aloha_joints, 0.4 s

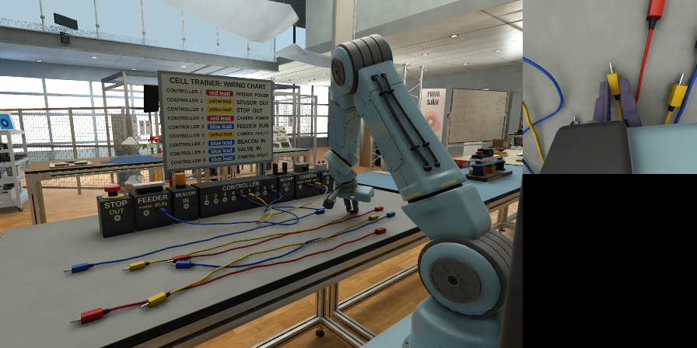R joints -3 29 -34 115 -17 25 53, 494 -257 18, 13 -43 -89, -96 -27 -1, 13. Torso joints 457. Base. Camera -112 507 293, 81 -56 -17, -57 -82 -1
[-0.046, 0.511, -0.587, 2.013, -0.299, 0.436, 0.921, 0.17, 0.457, 0.000, 0.000, 0.000]

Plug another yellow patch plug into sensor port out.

[0.037, 0.401, -0.465, 2.003, -0.342, 0.456, 0.699, 0.00, 0.457, 0.000, 0.000, 0.000]
